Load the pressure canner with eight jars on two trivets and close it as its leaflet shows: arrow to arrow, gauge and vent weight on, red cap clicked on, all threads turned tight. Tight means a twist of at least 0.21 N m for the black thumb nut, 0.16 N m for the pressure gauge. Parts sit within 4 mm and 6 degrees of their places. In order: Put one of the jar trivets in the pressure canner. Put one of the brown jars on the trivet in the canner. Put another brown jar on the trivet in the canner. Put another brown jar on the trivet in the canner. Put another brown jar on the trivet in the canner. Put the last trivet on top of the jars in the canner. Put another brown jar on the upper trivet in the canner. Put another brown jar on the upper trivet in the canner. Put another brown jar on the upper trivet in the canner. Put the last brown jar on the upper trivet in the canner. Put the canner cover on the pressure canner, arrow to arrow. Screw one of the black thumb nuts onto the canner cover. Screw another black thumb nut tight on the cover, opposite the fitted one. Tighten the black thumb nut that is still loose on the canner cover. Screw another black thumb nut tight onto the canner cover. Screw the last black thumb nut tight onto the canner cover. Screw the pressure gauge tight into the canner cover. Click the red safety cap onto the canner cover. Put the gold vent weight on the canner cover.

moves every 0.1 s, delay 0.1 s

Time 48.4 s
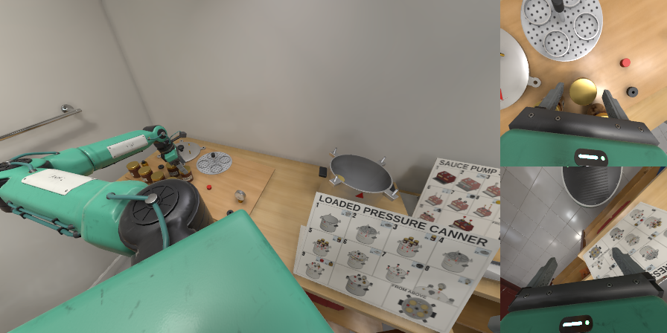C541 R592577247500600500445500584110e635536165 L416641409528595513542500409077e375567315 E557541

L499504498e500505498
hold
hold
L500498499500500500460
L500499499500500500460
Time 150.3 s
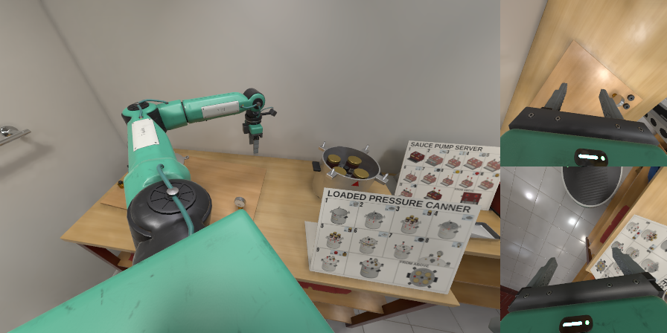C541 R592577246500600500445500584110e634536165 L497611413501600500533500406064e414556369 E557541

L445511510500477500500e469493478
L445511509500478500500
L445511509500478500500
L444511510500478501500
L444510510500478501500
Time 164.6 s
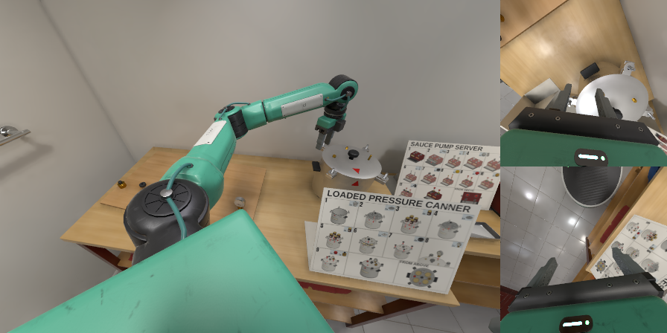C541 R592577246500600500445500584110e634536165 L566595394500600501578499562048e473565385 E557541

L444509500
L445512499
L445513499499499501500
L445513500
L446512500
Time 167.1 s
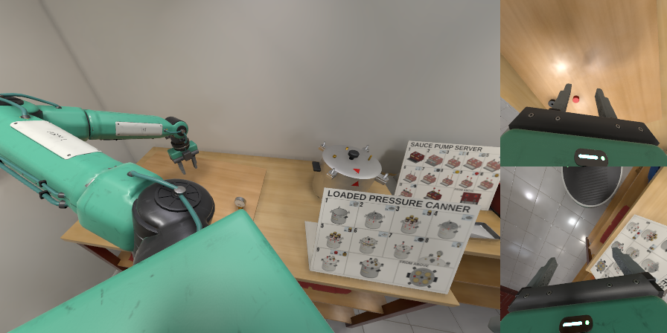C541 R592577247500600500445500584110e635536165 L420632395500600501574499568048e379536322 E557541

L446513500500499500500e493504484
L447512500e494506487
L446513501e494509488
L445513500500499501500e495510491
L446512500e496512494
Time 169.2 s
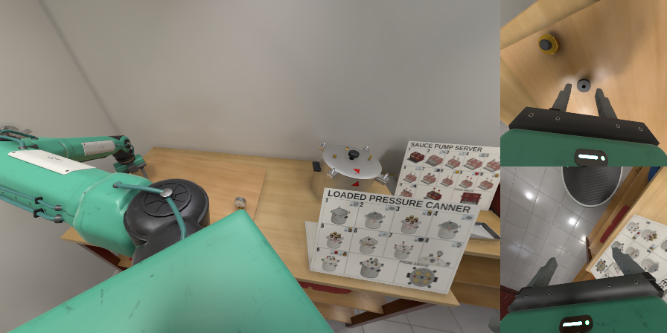C541 R592577247500600500445500584110e635536165 L362650396500600500571500570048e375551315 E557541

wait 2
L500502499
L500506498
L500511498
L500514498
L500512499
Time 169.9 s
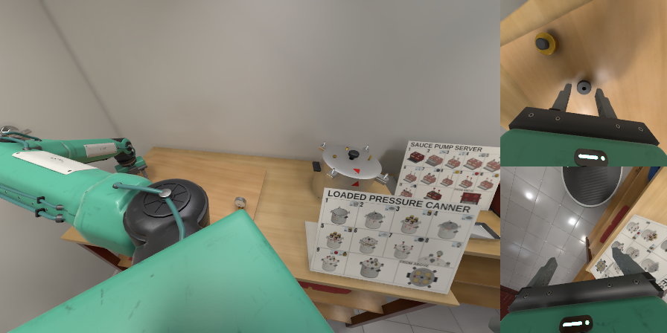C541 R592577247500600500445500584110e635536165 L362654396500600500571500570048e375553316 E557541

L500508499
hold
hold
L500499499
L500499499500500500460
L500499499500500500460
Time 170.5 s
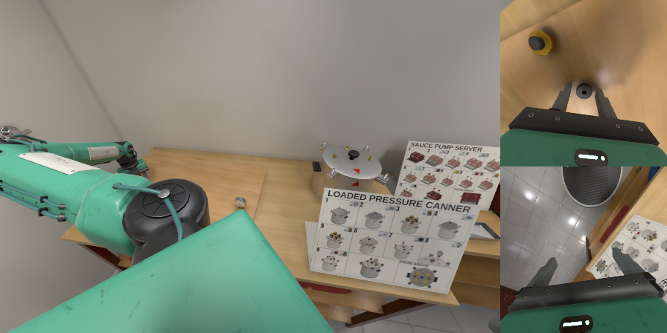C541 R592577247500600500445500584110e635536165 L362657396500600500571500570048e375554317 E557541

L500499499500500500460
hold
hold
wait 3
L501493499
L504486498
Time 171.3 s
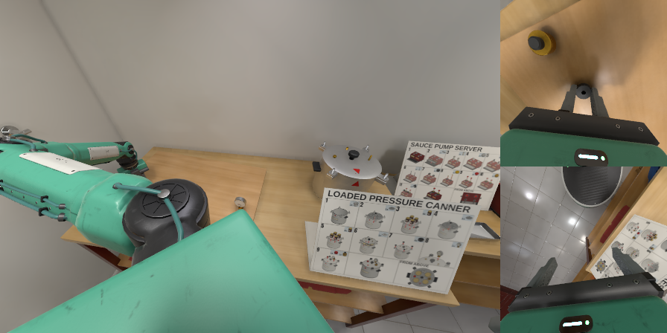C541 R592577247500600500445500584110e635536165 L362655396500600500571500570028e375553317 E557541

L514480496e498489491
L526478494e499483492
L540480493500499500500e500481494
L550483493
L554485492500499499500
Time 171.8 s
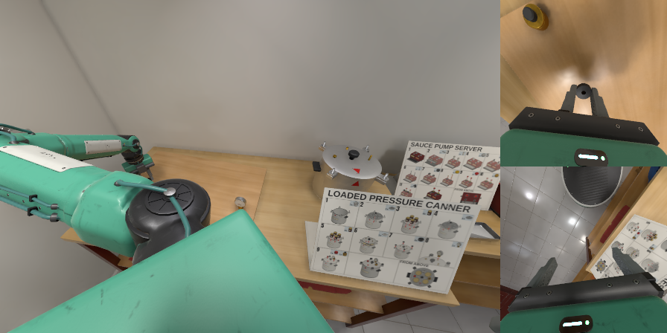C541 R592577247500600500445500584110e635536165 L378646394499600500571500571028e375544314 E557541

L554486492
L553486492500499499500e504487505
L554486492e504490506
L554486492500499499500e505491509
L554485492e506493512
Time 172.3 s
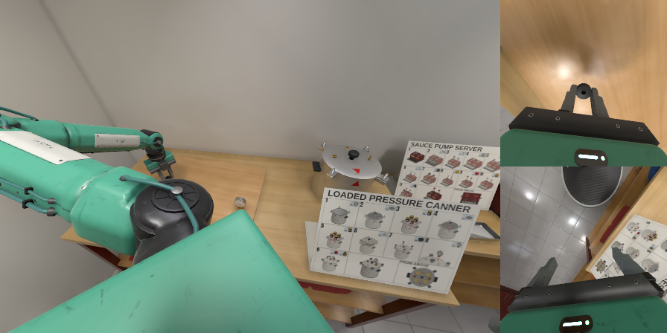C541 R592577247500600500445500584110e635536165 L407639391500600501570500572028e377536316 E557541

L554485492499499500500e506495514
L553486491e507497517
L553486492500499500500e507498518
L553486492e508500520
L553486492500499499500e510503523
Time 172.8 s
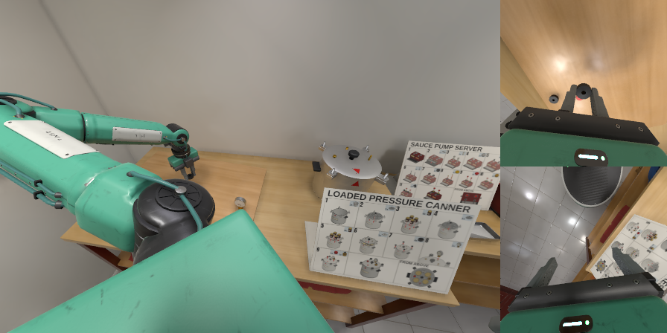C541 R592577247500600500445500584110e634536165 L435632387499600501568500573028e381535325 E557541

L554485492e511507526
L554485492e513509529
L553486492500499500500e516511532
L553486492e518513534
L553485492500499500500e520516535
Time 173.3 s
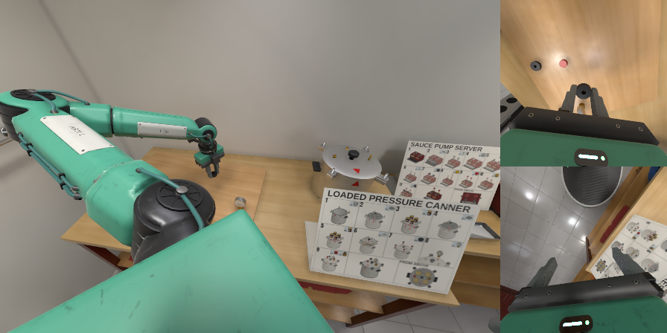C541 R592577247500600500445500584110e634536165 L467624384500600501567500574028e388540340 E557541

L554485492
L553486492
L554486492500499499500
L553486492
L553485492500499500500
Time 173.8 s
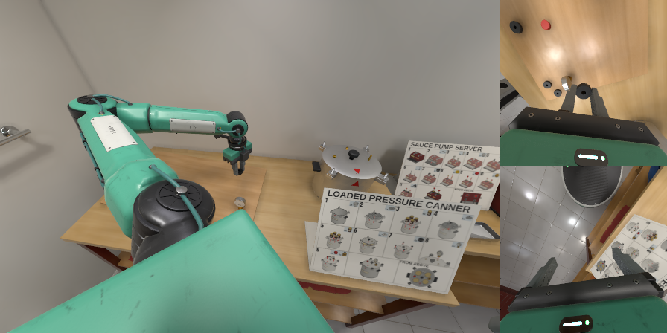C541 R592577246500600500445500584110e634536165 L493617381500600500566500575028e403549360 E557541

L553485492
L553485493500499500500
L554486493
L554486492
L553485492500499500500
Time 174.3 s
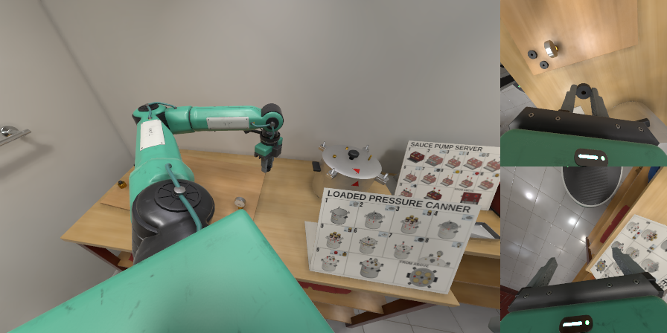C541 R592577246500600500445500584110e634536165 L524609377500600500565500576028e429562377 E557541

L553485492e558512520
L553486492e558508516
L553485492501499499500e559508512
L553485492
L553485492
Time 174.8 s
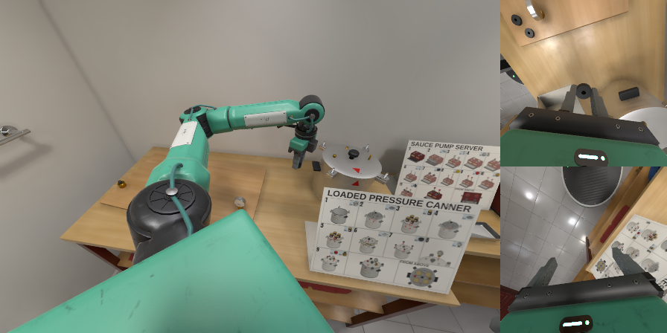C541 R592576246500600500445500584110e634535165 L550602374500600500563500577028e460566385 E557541

L554485492500499500500
L554486492
L552487492e554491495
L545496493501499499500e543488494
L536506495e532492494
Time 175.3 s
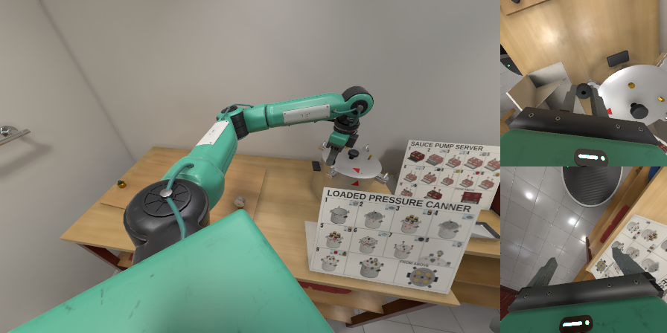C541 R592577246500600500445500584110e633536165 L577597371499600500562501578028e488564384 E557541

L520513497e518501496
L506513499e507506498
L499508500
L498502500
hold
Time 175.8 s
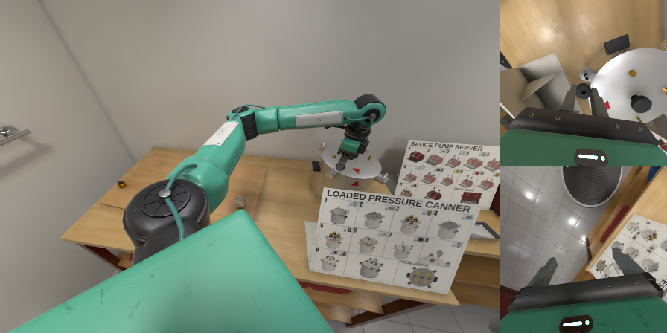C541 R592577246500600500445500584110e634536165 L583602371500600500562500579028e493565383 E557541

hold
L496501503
L493502507
L491503508
L492505506
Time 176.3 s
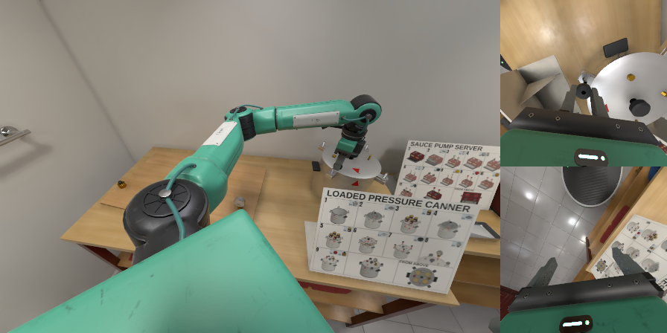C541 R592577246500600500445500584110e634536165 L581603373500600500562500579028e490565383 E557541

L495506503
L498506501
hold
hold
hold
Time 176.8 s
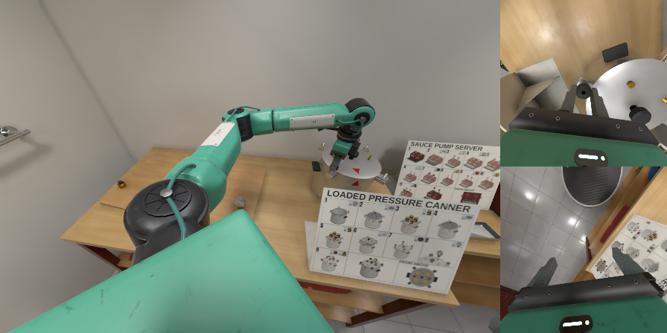C541 R592577246500600500445500584110e634536165 L580606374500600500562500579028e489566384 E557541

L499499499
hold
L499501499
L499505499
L499507499
L500508499
L500506499500507500500
L499503499500521500500
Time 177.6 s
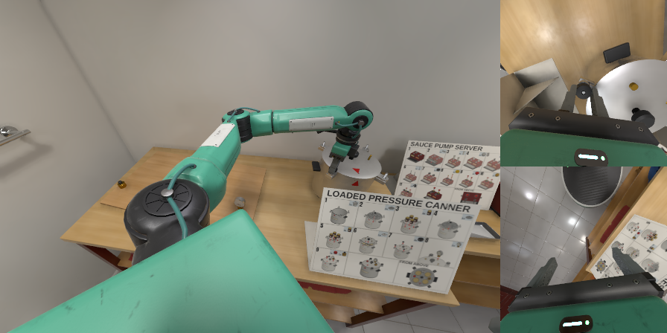C541 R592577246500600500445500584110e634536165 L580609374500600500563500578027e488568384 E557541

L499502499500537500500
L499502499500551500500
L499502499500559500500
L499502499500562500500
L499502499500562500500
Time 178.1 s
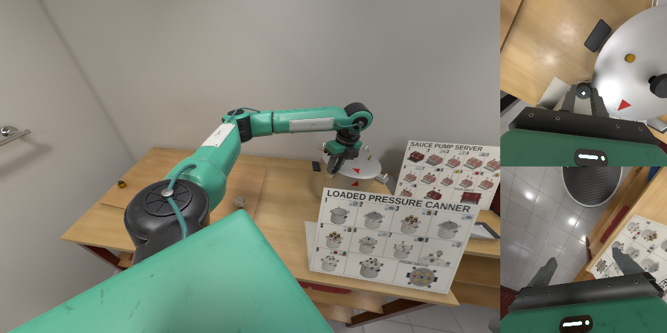C541 R592577246500600500445500584110e634536165 L580609374500600500600500497027e488567384 E557541

L498502499500562500500e502496500
L498502499500562500500
L498502499500562500500
L498502499500562500500
L498502499500562499500
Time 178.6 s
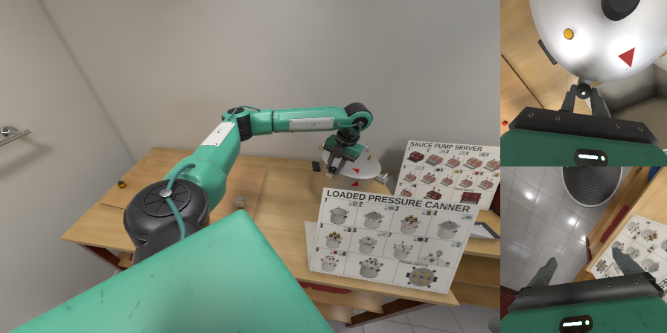C541 R592577246500600500445500584110e634536165 L580609374500600500541500409027e488566384 E557541

L498502499500562499500
L498502499500561500500
L498502499501562501500
L498502499501562500500e502496500
L498502499500562500500
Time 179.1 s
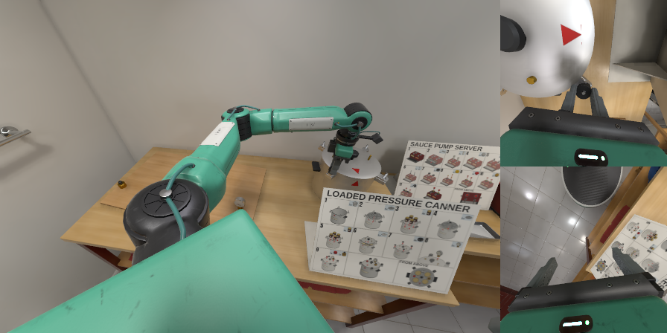C541 R592577246500600500445500584110e634536165 L580609374500600501444501417027e488565384 E557541

L498502500500561500500
L498502500500562500500
L498502500500562500500
L498502500500561500500
L498502500500562500500
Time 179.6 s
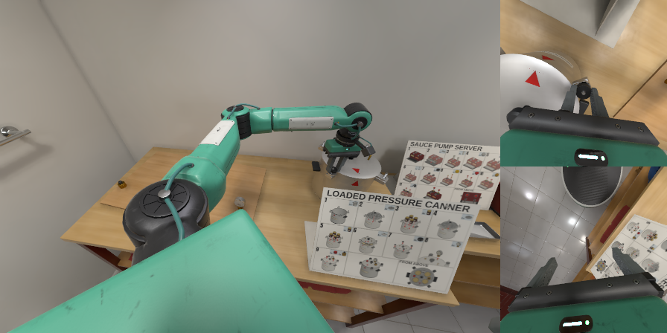C541 R592577246500600500445500584110e634536165 L580609374500600500401500513027e488564384 E557541

L499502500501562500500
L499502500501562500500e501496500
L499502500500551500500
L499502500500534500500
L499502500501518500500
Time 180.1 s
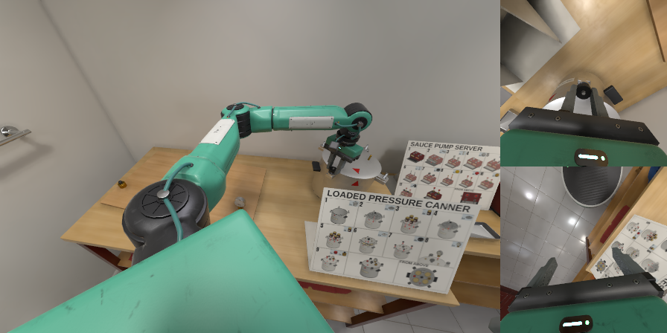C541 R592577246500600500445500584110e634536165 L580609375500600500459500591027e488563384 E557541

L499502500500508500500
hold
hold
L499502500500500500510
hold
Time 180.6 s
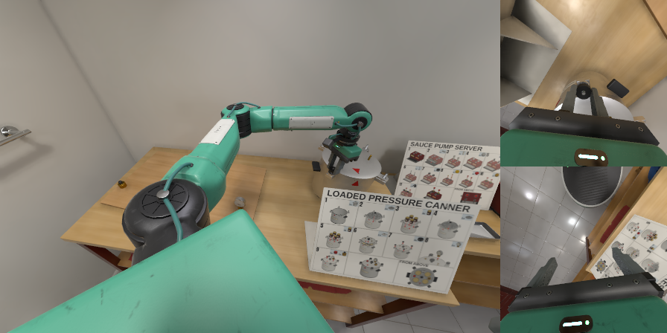C541 R592577246500600500445500584110e634536165 L580609375500600500469500595027e488563384 E557541

hold
hold
L499498498500498500500
L499498498500486500500
L499498499500471500500
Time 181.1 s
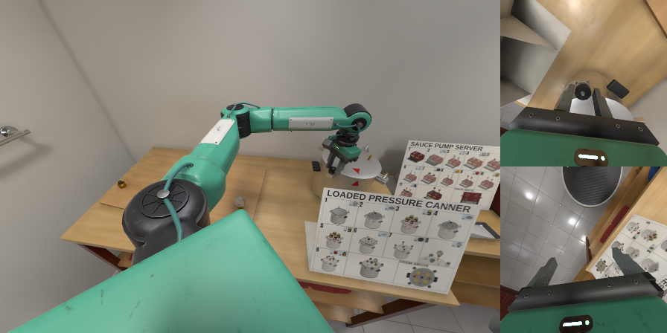C541 R592577246500600500445500584110e634536165 L580610374500600500466500594037e488563384 E557541

L499499500500456500500
L499499500500445501500
L499499499500440501500
L499498498500440500500
L499499498500441500500
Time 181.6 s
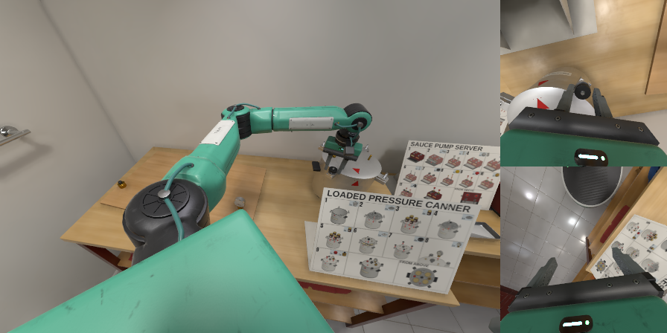C541 R592577246500600500445500584110e634536165 L580610374500600500405500531037e488564384 E557541

L499499499500440500500
L500499499500440500500e501498500
L499499499500440500500
L499498499500440500500
L499498499500440500500
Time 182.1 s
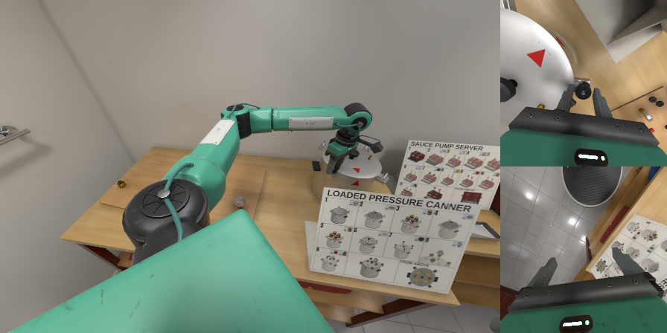C541 R592576246500600500445500584110e633535165 L579609374500600500429500429037e487564384 E557541

L500499499500441500500
L500499499500440500500
L500499499500440500500
L499499499500440501500
L499499499500439501500
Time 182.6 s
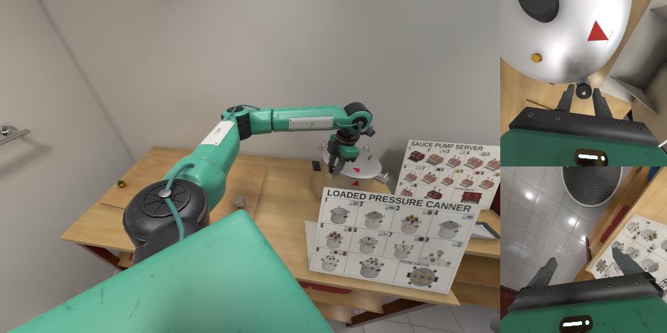C541 R592576246500600500445500584110e634535165 L580609374500600500540500409037e488565384 E557541

L500499499500439500500
L500498499500440500500
L499498499500440500500
L499499499500440500500e503500499
L499499499500441500500
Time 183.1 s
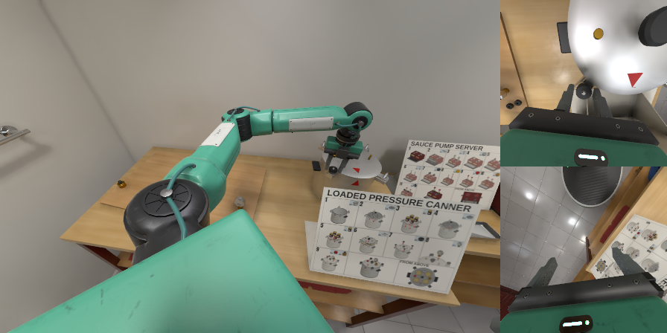C541 R592577246500600500445500584110e634536165 L580609374500600500600500495037e488567384 E557541

L500499499500440500500
L500500499500443501500
L500499499500458501500
L499499499500475500487
L498498499500489500500
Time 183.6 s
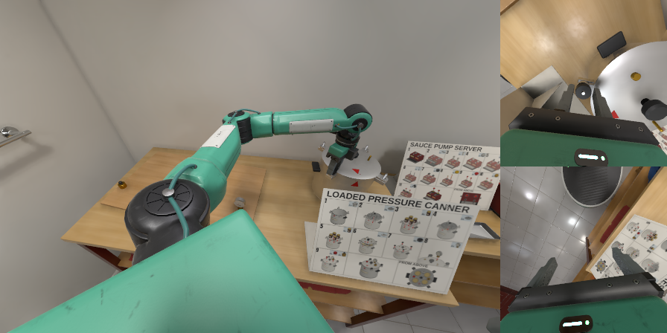C541 R592578246500600500445500584110e634536165 L580610374500600500572500570033e488569383 E557541

hold
hold
L499498500500502500494
L499498499500514500500
L499499499500529500500
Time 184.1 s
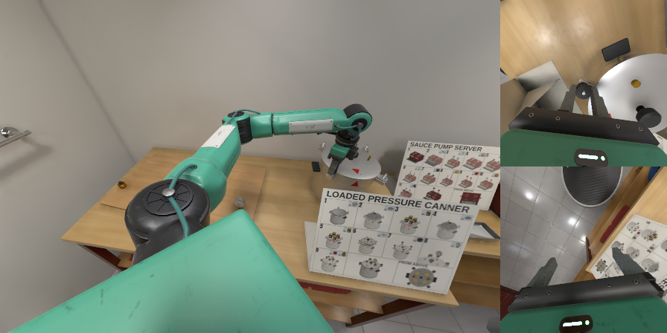C541 R591578246500600500445500584110e634536165 L580610374500600500570500572029e488569383 E557541

L499499499500545500500
L499499499500555500500e500494501
L499499499500559500500
L499499499500559500500
L499499499500560499500
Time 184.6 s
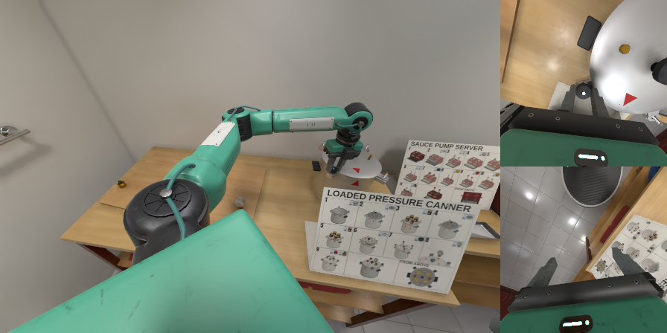C541 R592576246500600500445500584110e633535165 L580609374500600500598500479029e488566384 E557541

L499499499500561499500
L499499499500560499500
L499499499500560499500
L499499499500560499500
L499499499500560499500
